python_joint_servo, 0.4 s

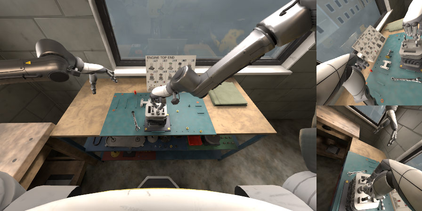R joints 114 46 -133 127 9 -15 103, 493 1 224, -1 0 -100, 43 90 -1, 0, tips 17 39 134, 17 60 134, 7 47 74, -11 43 66. L joints 74 89 -76 129 77 -44 30, 580 286 297, 0 0 -100, -81 58 0, 104, tips 8 13 132, 25 -115 134, 7 -115 134, -11 -116 130. Torso joints 826. Base. Head 0 50. Camera 133 1 670, 64 0 -77, 0 -100 0
right.servo_j([1.995, 0.800, -2.320, 2.210, 0.151, -0.258, 1.790])
right.gripper.move(0.000)
right.move_thumb(0.017, 0.039, 0.134)
right.move_index(0.017, 0.060, 0.134)
right.move_middle(0.007, 0.047, 0.074)
right.move_ring(-0.011, 0.043, 0.066)
left.servo_j([1.291, 1.549, -1.326, 2.258, 1.344, -0.768, 0.521])
left.gripper.move(0.104)
left.move_thumb(0.008, 0.013, 0.132)
left.move_index(0.025, -0.115, 0.134)
left.move_middle(0.007, -0.115, 0.134)
left.move_ring(-0.011, -0.116, 0.130)
torso.move(0.826)
base.move(0.000, 0.000, 0.000)
head.move(-0.002, 0.873)

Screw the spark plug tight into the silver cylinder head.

right.servo_j([2.056, 0.606, -2.203, 2.411, 0.667, -1.039, 2.422])
right.move_thumb(0.018, 0.051, 0.130)
right.move_index(0.019, 0.054, 0.132)
right.move_middle(0.007, 0.047, 0.069)
right.move_ring(-0.011, 0.044, 0.062)
left.servo_j([1.292, 1.550, -1.326, 2.257, 1.347, -0.768, 0.519])
